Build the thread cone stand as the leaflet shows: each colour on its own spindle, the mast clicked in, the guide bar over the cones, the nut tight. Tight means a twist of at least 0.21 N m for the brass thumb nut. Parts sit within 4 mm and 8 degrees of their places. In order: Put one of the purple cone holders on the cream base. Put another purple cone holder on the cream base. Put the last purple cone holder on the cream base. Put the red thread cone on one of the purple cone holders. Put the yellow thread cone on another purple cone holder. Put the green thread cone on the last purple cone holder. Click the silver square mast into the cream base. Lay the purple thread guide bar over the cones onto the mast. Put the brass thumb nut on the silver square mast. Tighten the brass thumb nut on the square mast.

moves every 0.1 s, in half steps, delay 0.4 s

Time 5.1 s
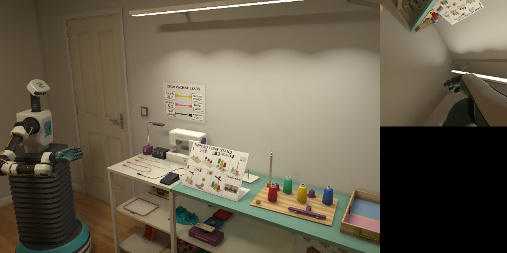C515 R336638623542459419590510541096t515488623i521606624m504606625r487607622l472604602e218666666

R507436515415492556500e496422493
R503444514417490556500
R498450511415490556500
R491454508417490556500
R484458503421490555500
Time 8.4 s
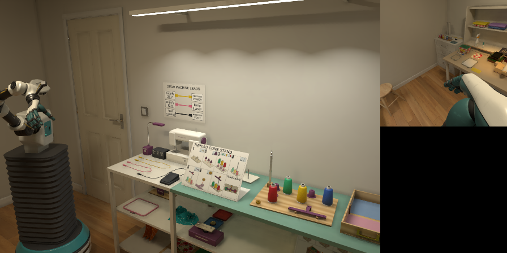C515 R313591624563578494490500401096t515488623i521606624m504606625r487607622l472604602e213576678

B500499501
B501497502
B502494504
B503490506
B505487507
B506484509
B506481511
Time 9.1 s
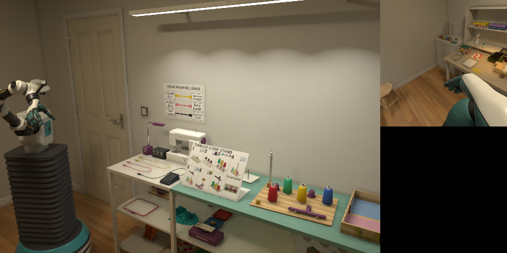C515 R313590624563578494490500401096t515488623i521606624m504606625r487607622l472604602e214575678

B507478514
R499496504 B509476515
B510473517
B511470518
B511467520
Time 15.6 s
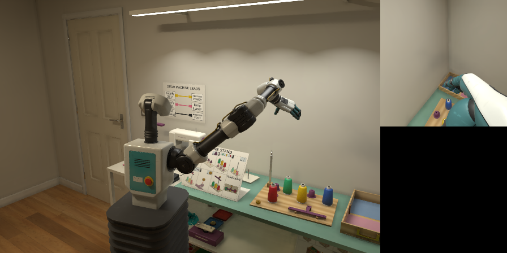C515 R630590647521578559594500466096t515488623i521606624m504606625r487607622l472604602e553575563

hold
hold
hold
hold
Ri501500500r500492501l500499501
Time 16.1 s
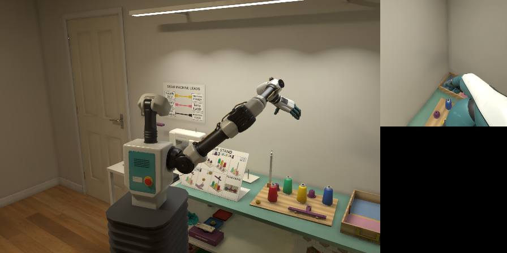C515 R630590647522578559594500466096t515488623i521606624m504606625r487607622l472604602e553575563

Ri502500500m501500500r500462496l502480507
Ri502500500m502500500r502437471l505448498
Rm502500500r502447450l507438471
Rr502474452l505459452
Rr501496473
Rl500500483
hold
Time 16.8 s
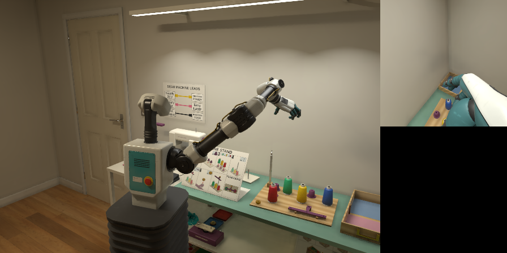C515 R630590647522578559594500466096t515488623i523605624m505606625r488552606l475565607e553575563

R496506506497498499500t500511501i501485501m500488500r500500499l501501498
R496522515491496500500t500512501
R494546529482492500500t500514501i500487500m500488500
R493568541473488500500t500512500i500489500m500488500
R492586548470486501500t500512500i500488500m500488500
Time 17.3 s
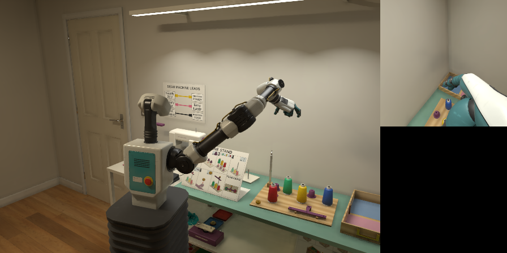C515 R630590647522578559594500466096t515488623i523605624m506606625r490540567l478538561e553575563

R488598550465484501500t500512500i500490500m500488500
R487606546465484501500t500504500i500495500m500495500
R484608541466482503500t500503500i500498500m500495500
R482606533468482502500t500503500
R483596524470484503500t500499500i500499500m500499500
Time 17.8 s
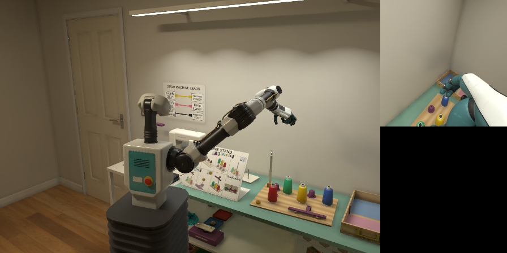C515 R629608655516588544597494475058t515509624i524581625m506584625r490540566l479539560e555575571

R484578517477488502500t500509499i499495499m500496499r500500499l500500499
R487556511484492503500t500501500i500499500m500499500
R489532505489494501500t500510499i500496500m500495499r500500498l500500499
R494512501t500498500i500503500m500501500r500500501l500500501
Ri500502500r500500501l500500501
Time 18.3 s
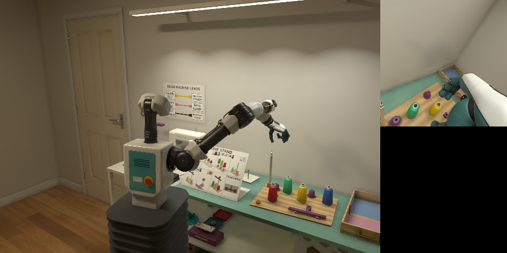C515 R625636664509598518599492492049t515514625i524577625m506579625r490540566l479539560e557578586

hold
hold
hold
hold
hold
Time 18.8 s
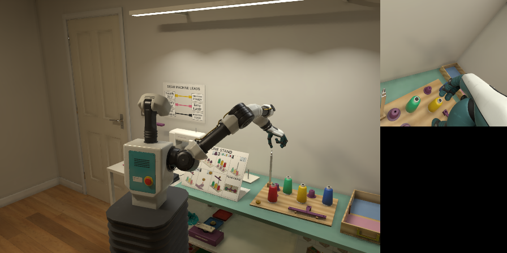C515 R624642665508599512600492496044t515518624i524577625m506577625r490540566l479539560e558579591

hold
R498494496
hold
R497496499
hold
R497498499
R497506499e504514500
R497522499498500501500e505528502
R497540499e508544503
R498550501e511552499
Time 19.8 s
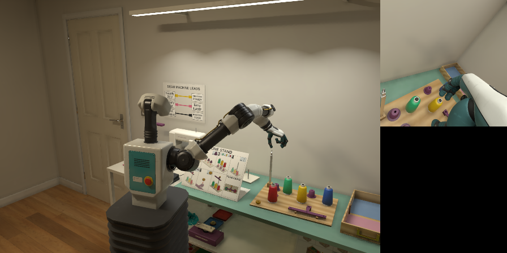C515 R624642665508599512600492496045t515517624i524577625m506577625r490540566l479539560e558579591

R498554501e510554497
R497544499e510552497
R495538498e509550496
R495538498e509550496
R496538497e510550497
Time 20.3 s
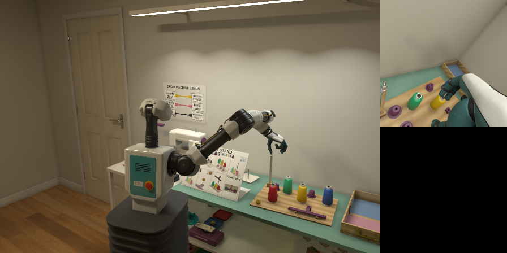C515 R625653665508599511600493496045t515517624i524577625m506577625r490540566l479539560e559586591

R496536497e509550496
R496534497e508550494
R496526497e507550492
R496510495502500499500e505538491
R496496495
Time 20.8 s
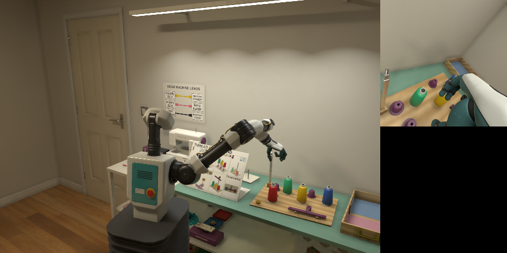C515 R624664665508599511600493496045t515517624i524577625m506577625r490540566l479539560e561599591

hold
hold
hold
hold
R500522504496498502500
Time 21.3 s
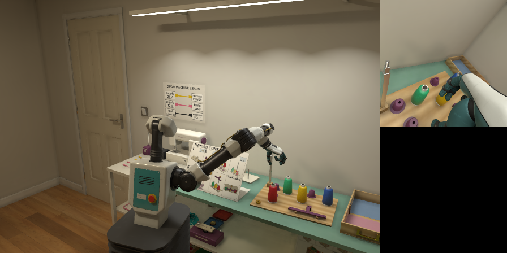C515 R624669665508599512600492496045t515517624i524577625m506577625r490540566l479539560e561608588

R503546510495496503500
R505578515492492506500
R505598515490490507500
R503608512488490508500
R502600508489492505500
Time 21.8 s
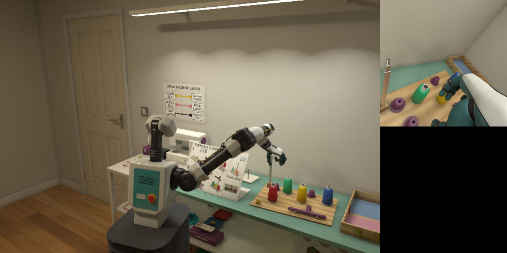C515 R625672665507599510600493497045t515517624i524577625m506577625r490540566l479539560e562608589

R497578504493492503500
R497554499495494503500
R496526497
R497506499
hold
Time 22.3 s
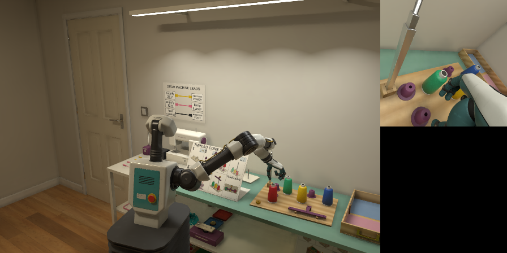C515 R626697668501600501600499505045t515517624i524577625m506577625r490540566l479539560e566616600

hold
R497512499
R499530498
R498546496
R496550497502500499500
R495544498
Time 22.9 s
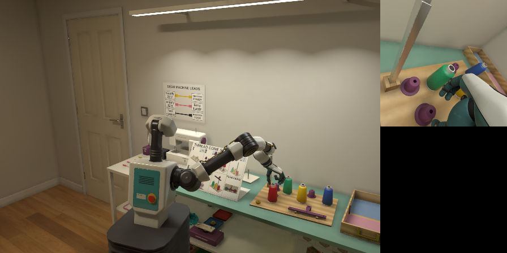C515 R626703668500600500600500507045t515517624i524577625m506577625r490540566l479539560e567619603

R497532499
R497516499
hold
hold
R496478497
